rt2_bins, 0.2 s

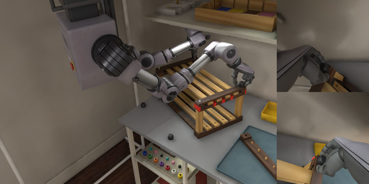R 655 -191 229, 0 1 -100, 98 -19 -1, 32, tips 15 23 124, 22 69 125, 5 71 125, -12 43 55, -28 40 51. L 653 203 229, -1 -1 -100, -51 -86 1, 32, tips 14 -23 124, 23 -70 125, 5 -70 125, -12 -43 56, -28 -40 51. Base. Camera -177 -1013 924, 29 79 -54, 91 -40 -11

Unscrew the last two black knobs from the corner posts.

0 129 128 129 128 127 46 172 128 128 128 128 129 128 128 128 128 128 127 132 128 127 132 127 128 128 128 128 45 167 129 128 128 128 128 128 128 128 128 128 130 132 128 128 130 128 128 128
